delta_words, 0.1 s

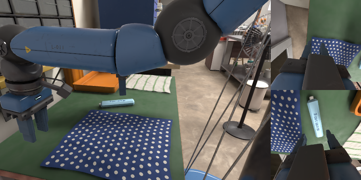R -62 281 641, 0 100 0, -12 0 99, 70. L -261 261 321, -12 99 2, 22 0 98, 32. Base. Camera 1129, 0 41 91, 100 1 0

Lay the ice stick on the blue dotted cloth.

R down 19 L down 19 B500500500
